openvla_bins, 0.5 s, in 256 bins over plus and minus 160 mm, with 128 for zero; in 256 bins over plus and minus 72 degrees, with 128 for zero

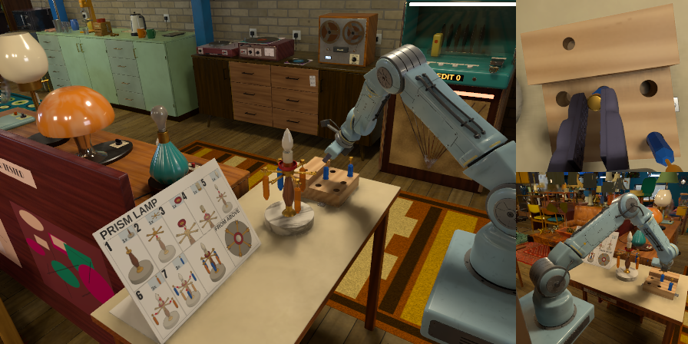R 253 -53 1401, -45 59 67, 53 -42 73, 13. Camera 760, -6 -88 -47

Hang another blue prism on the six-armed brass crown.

127 118 123 128 128 128 0
